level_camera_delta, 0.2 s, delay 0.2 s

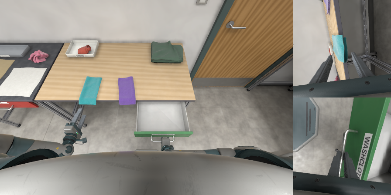R 116 904 159, 0 88 48, 0 -48 88, 12. L -453 785 324, 0 26 97, 0 97 -26, 62. Base. Head 0 60. Camera 1609, 0 87 50, 100 0 0

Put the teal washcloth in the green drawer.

R500500473499501500494 L500500500 B500500500
